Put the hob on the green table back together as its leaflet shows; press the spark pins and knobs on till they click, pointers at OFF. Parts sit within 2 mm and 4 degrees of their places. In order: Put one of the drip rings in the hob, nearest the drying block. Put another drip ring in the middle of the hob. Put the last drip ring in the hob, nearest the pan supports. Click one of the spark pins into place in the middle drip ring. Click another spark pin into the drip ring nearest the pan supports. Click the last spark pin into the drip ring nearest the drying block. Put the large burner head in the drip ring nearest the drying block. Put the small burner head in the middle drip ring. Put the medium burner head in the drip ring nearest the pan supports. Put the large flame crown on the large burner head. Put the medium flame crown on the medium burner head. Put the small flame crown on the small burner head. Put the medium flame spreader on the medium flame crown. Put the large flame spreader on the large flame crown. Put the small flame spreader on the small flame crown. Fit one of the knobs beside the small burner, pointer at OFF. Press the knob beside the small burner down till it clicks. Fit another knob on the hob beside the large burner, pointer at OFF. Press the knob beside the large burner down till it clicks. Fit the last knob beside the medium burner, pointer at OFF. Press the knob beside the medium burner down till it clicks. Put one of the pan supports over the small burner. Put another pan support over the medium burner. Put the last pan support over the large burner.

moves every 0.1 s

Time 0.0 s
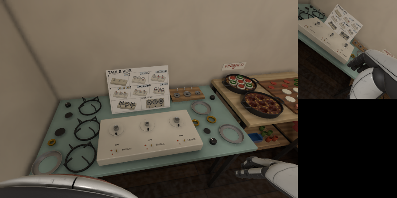C543 R575618276499600500481500598136t521485675i530648677m506649678r482650673l460647646e487530246

R499499500
Ri499500500m500498500
Ri497500500m500473498r500485502l500497502
R499500501i494500500m501437479r501441491l502469509
Ri493500499m502425446r502418458l509424494
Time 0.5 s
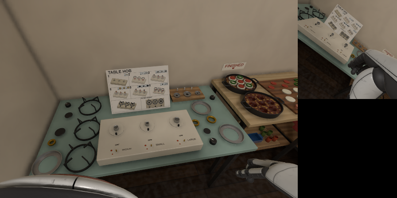C543 R576618276499600500481500598125t521485675i526649677m506613672r482622674l461636651e487530246

Rm503449441r503434425l510416453
Rm502481460r502473443l505453435
Rm501496486r501495474l502489452
Rm500499491l500500485
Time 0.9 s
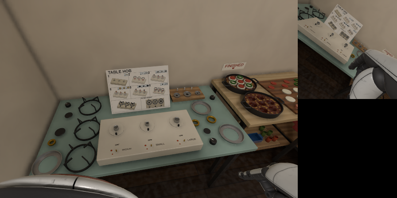C543 R576618276499600500481499598097t521484675i522643678m509562612r485557601l469555591e487530246

Ri500501500r501500493l501500494
R500496502t500506501i500496500
R501490505500501500500t500511501i500490500r500501496
R506488514500502500500t500513501i500488500
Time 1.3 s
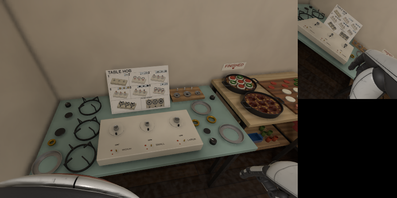C543 R576616277499600500482499598087t522491676i522637678m509562606r486557594l470555585e487530246

R511490524500503499500t500513500i500489500
R516494534500504500500t500513500i500488500
R520496541500505500500t500512500i500489500
R523499546500505499500t500512500i500489500
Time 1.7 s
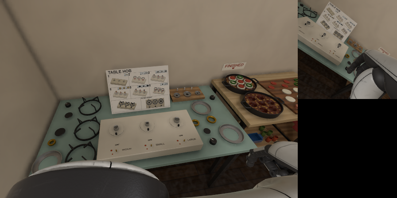C543 R583613291498600500487500599062t522508677i522621678m509562606r486557594l470555585e492532249

R524501548501506498500t500511500i500489493
R524503549501507498500t500509497i500488487
R524504548501507498500t500509492i502489480
R524506548501508498500t500510485i502489486
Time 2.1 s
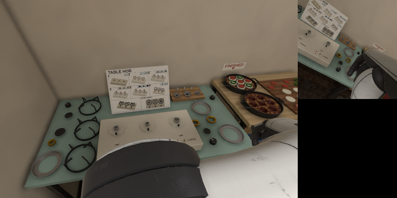C543 R594615311498600499497501600039t522522673i523604663m509562606r486557594l470555585e502536255

R524507548501508498500i501490493
R523509547502508498500t500504491i501490499
R524512548502508498500t502507492i501495500
R523516546501508498500t502511494i501495500
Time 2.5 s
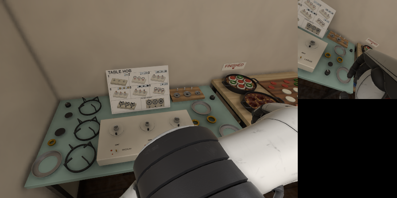C543 R604619332498600499509501600024t523531658i525592657m509561606r486557594l470555585e512543264

R523520545501508498500t502510497i500496500
R522525542501508497500t501507499
R520530539501508497500t500502500
R517535535502507498500t500501500
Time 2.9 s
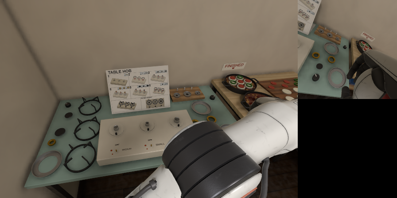C543 R614630350498600498520502598012t524542655i525589657m509561606r486557594l470555585e521554273

R515541530502507498500t500502500
R512546523501507498500t500500499i500498499r500500499
R509549518501507498500t501504498i501494497m500500497r500500497l500501497
R506550513501507498500t500501499i500498499m500501500r500500499l500500499
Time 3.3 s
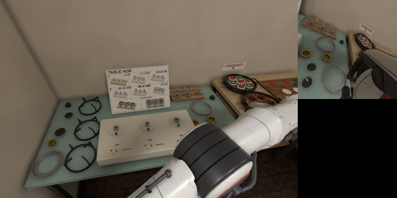C543 R620649361498600499530502595009t524543654i525587656m509561605r486557593l470556584e527564280

R504550508501506498500t500505499i500497499m500501498r500500498l500500498
R502545504501505498500t500500501i500503501m500500502r500500501l500500502
R501540502501505498500m500500502
R500530500
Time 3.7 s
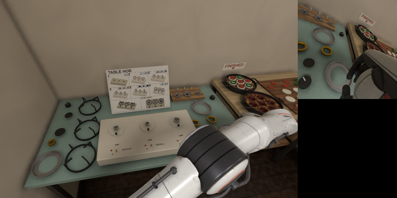C543 R621669364499600499538501593008t525545654i525588656m509562605r486557593l469556584e529569284

R500522499501502499500r500500501
R500512499
R499506499
hold
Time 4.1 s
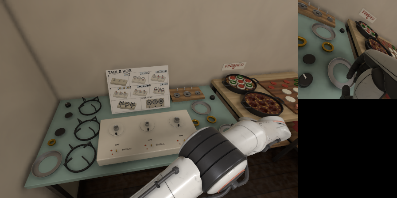C543 R621676364500600500539500592009t525545654i525589656m509562606r486557594l469556585e530572284

hold
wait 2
R499498499
R498497499
hold
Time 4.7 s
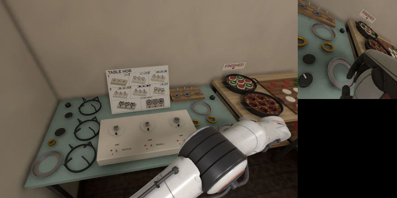C543 R621676364500600500539500592009t525545654i525589656m509562606r486557594l469556585e530571284

hold
hold
R497507499
R496515499
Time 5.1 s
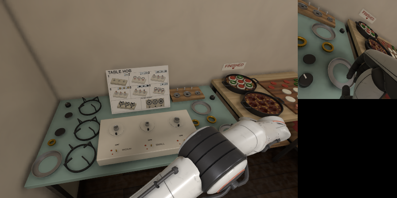C543 R621676364500600500539500592009t525545654i525589656m509562606r486557594l469556585e530571284

R494523500
R495524500
R496521499
R498515499
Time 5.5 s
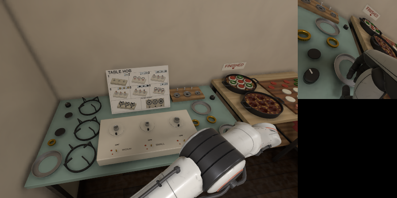C543 R619687364500600500539500592009t525545654i525589656m509562606r486557594l469556585e532574285

R500507499
R500502499
hold
hold
R499499500t500505500i500496500
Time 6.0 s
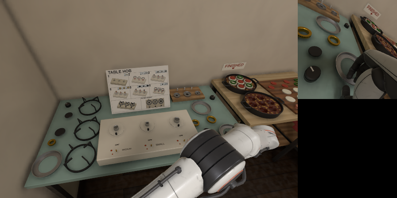C543 R619689364500600500539500592009t525545654i525589656m509562606r486557594l469556585e532575286

R499500500
Rt500504500i500495500
Rt500503500i500495500
hold
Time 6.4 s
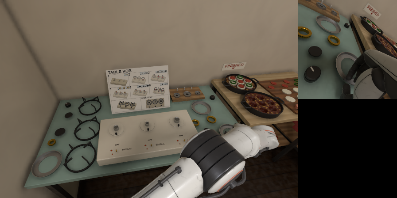C543 R619689364500600500539500592001t525550654i525583657m509562606r486557594l469556585e532576286

Rt500502500i501495500
Rt500503500i501495500
Rt500503500i501495500
Rt500504500i500495500
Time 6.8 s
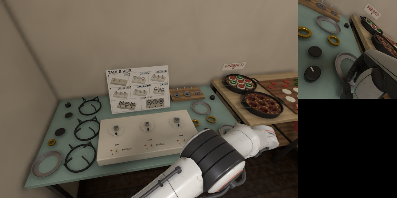C543 R619689364500600500539500592000t525553655i527578657m509562606r486557594l469556585e532576286

Rt500504500i500496500
Rt500504500
Rt500504500
Rt500502498i501496497m500500499r500500499l501500499
Rt501506496i502492495m500500496r500500496l501500496
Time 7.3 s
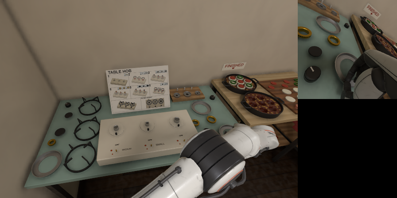C543 R619689364500600500539500592000t525556655i527575657m509562605r486557593l470556584e532576286

Rr500500497l501500497
Rt500503499i500498499m500500501r500500501l500500501
Rt499500501i499501501r500500503
Rt500499501i499502501m500500503
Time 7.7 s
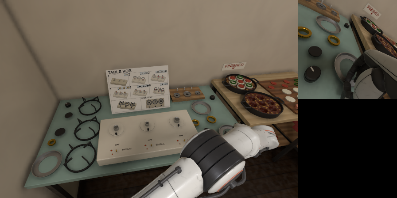C543 R619689364500600500539500592000t524556655i527576658m509562604r486557593l470556584e532576286

Rt500497500i499504500l500500501
Rt500492499i499508499
Ri499508499
hold
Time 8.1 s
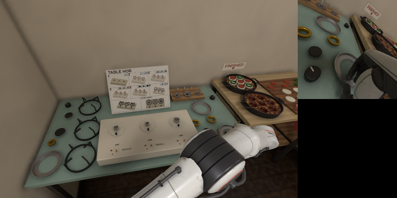C543 R619689364500600500539500592003t524549654i525584657m509562606r486557594l469556585e532576286

hold
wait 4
R499501499
R499502499
R499502499
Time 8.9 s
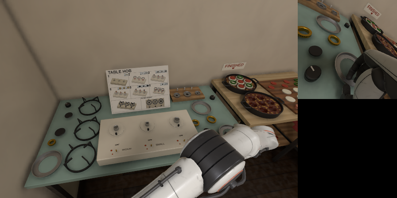C543 R619690364500600500539500592004t524548654i525585657m509562606r486557594l469556585e532576286

hold
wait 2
Rt500507500i500495500
R499499500
Ri501495500
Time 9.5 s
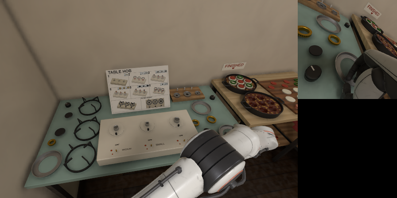C543 R619690364500600500539500592000t524553654i525582657m509562605r486557594l469556585e532576286

Rt500503500i501494500
Rt500502500
Rt500503500i500495499
Rt500499500
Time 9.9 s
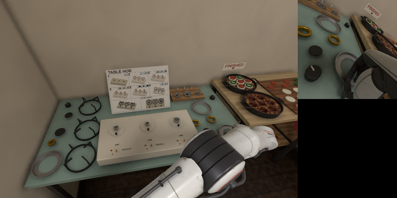C543 R619690364500600500539500592000t524556655i526576657m509561605r486557594l469556585e532576286

Rt501502498i501496497m500500499r500501499l501500499
Ri501496498m500500497r500501497l501500497
Rt500504499m500500496r500500496l501500496
Rt500504499m500500496r500500496
Rt500505498i500496498m500500496r500501496l500501497
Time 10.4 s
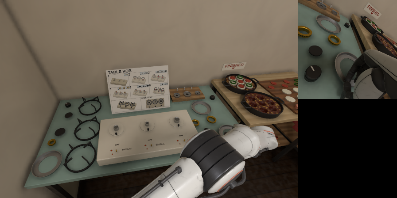C543 R619690364500600500539500592000t525556655i527575657m509562600r486557589l470556581e532576286

Rt501506497i501495497m500500496l500501497
Ri501494497m500501496r499501497
Rt501507497m500501497r499501497l500501498
hold
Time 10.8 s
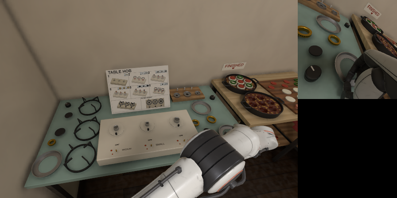C543 R619690364500600500539500592000t524556655i526575657m509563596r486559585l469558577e532576286

Rt501508496i501493496m500500498r500501498l501501498
hold
Rt501509495i502491495m500500497r500501498l501500498
Rt501505498i501496498m500500499r500500499l500500499
Rt500500501i500500501m500500501r500500501l500500501
Rt500499500i500501500m500500502
Rt500498500i500502500
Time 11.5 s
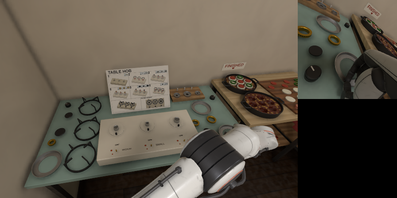C543 R619690364500600500539500592000t524556655i527576657m510563595r486559584l469558576e532576286

Rt500497500i499503500
Rt500496500i499503500
Rt500493500i499508500m500500503r500499503l500499502
Rt500495500m500498505r500500504
